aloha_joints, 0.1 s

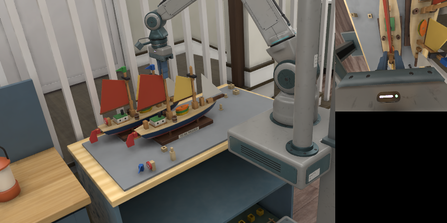R joints -8 26 24 95 -12 61 -54, 525 224 285, 1 -1 -100, 100 0 1, 16. Torso joints 569. Base. Camera -566 868 703, 78 -46 -42, -55 -82 -13
[-0.146, 0.457, 0.411, 1.661, -0.214, 1.064, -0.946, 0.15, 0.569, 0.000, 0.000, 0.000]

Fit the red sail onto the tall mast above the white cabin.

[-0.151, 0.487, 0.403, 1.691, -0.228, 1.009, -0.935, 0.00, 0.569, 0.000, 0.000, 0.000]
